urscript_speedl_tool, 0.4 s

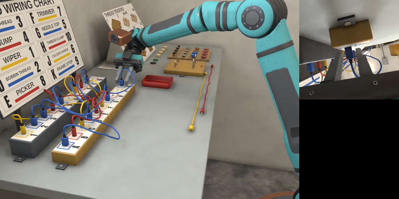R -104 400 1073, -22 50 -84, 97 0 -25, 28. Base. Camera 455, 0 41 91, 100 0 0

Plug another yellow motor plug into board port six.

speedl(in_tool([-0.014, 0.008, -0.093, -0.01, 0.08, 0.01]), a=5)
rq_move(211)
set_base([0.000, 0.000, 0.000])
